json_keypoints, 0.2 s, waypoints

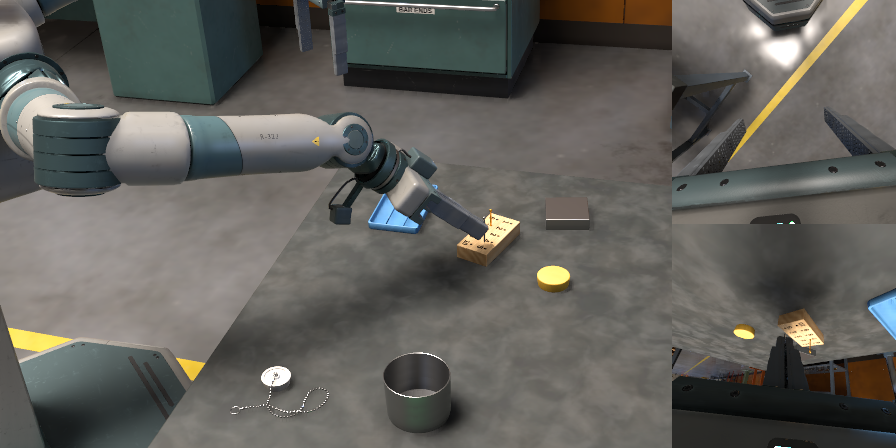R 543 -718 62, 69 -18 -70, 25 97 -1, 1. L 631 -99 88, 0 0 -100, 0 100 0, 128. Camera -172 -1751 887, 36 76 -54, 87 -48 -9
{"right": {"points": [460.2, -695.8, 145.4, 540.9, -728.2, 62.0, 546.1, -707.8, 61.8]}, "left": {"points": [631.7, -99.1, 208.1, 631.4, -24.8, 88.3, 631.3, -172.8, 87.9]}}

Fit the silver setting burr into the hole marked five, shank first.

{"right": {"points": [459.6, -697.1, 139.2, 540.5, -728.7, 55.9, 545.6, -709.3, 55.8]}, "left": {"points": [631.5, -98.6, 208.3, 631.3, -24.4, 88.4, 631.3, -172.4, 88.1]}}
